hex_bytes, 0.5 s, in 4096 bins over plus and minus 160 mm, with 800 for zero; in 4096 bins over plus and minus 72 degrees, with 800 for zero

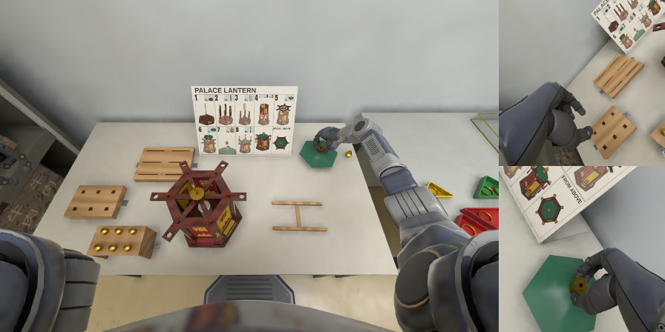R 315 690 533, 0 100 0, -50 0 86, 22, tips 15 28 124, 24 64 126, 6 65 125, -10 40 62, -21 40 56. L -560 415 241, -1 100 0, -26 0 -96, 11, tips 15 -28 125, 15 -66 126, 6 -43 74, -10 -40 66, -21 -39 60. Base. Head 0 57. Camera 748, 0 84 54, 100 0 0

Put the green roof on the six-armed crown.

BAE7E841F800800800EDB8008008008008008008008008008018067D97F680E7D68038037FE800800800E39800800800800800800800800800800800800800800800800800800800800
